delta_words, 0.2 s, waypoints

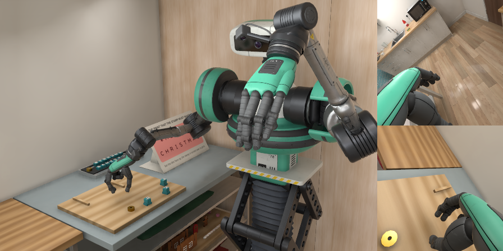R -276 659 1365, 0 100 1, -100 0 5, 35, tips 15 21 124, 24 72 125, 6 72 125, -9 40 66, -21 39 59. L 121 233 701, 0 100 0, 61 0 79, 96, tips 15 12 123, 21 -106 124, 4 -106 125, -13 -107 122, -28 -104 102. Base. Camera 728, -1 29 96, 100 3 0

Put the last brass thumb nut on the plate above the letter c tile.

R right 22 down 2 near 36 ccw 13 open 1t500500500i500501500m500500500l500500500 L down 1 B500500500
